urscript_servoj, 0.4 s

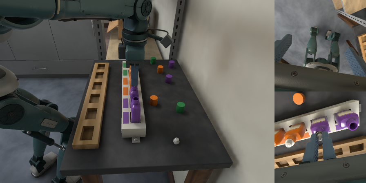R joints 75 130 -85 121 -85 80 -134, 162 -545 135, 0 0 -100, -82 -58 0, 11. L joints 151 25 -120 86 -37 97 -130, 398 124 439, 0 0 -100, 0 -100 0, 110. Torso joints 371. Base. Camera -197 -791 420, 67 44 -60, 56 -83 3
servoj([1.3175, 2.2654, -1.4837, 2.1115, -1.4854, 1.3978, -2.3430]) # right
rq_move(231) # right
servoj([2.6352, 0.4309, -2.0902, 1.5079, -0.6529, 1.6962, -2.2664]) # left
rq_move(0) # left
set_torso([0.371])
set_base([0.000, 0.000, 0.0000])

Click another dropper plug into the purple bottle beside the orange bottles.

servoj([1.3097, 2.2466, -1.5461, 2.0995, -1.5151, 1.3378, -2.3409]) # right
rq_move(240) # right
servoj([2.6315, 0.4198, -2.0889, 1.4979, -0.6512, 1.6984, -2.2656]) # left
set_base([0.000, 0.000, -0.0001])
